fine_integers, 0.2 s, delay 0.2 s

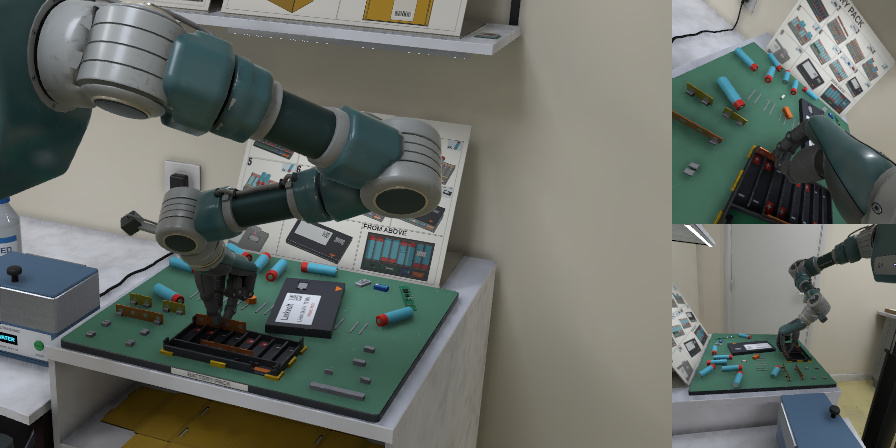R 384 -94 39, 4 -2 -100, 100 -3 4, 0, tips 15 41 124, 24 52 125, 7 53 125, -10 43 56, -22 42 51. Base. Camera -780 -726 677, 88 34 -34, 37 -93 4
38434,-9427,3941,22181,21613,155,0,1501,4127,12384,2444,5157,12536,672,5313,12480,-985,4336,5566,-2200,4186,5055,0,0,0

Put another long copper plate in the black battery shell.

38423,-9431,3705,22303,21906,585,0,1716,5696,11772,2168,4264,12170,539,4673,12162,-997,4274,5591,-2145,4147,5086,-8,-9,2
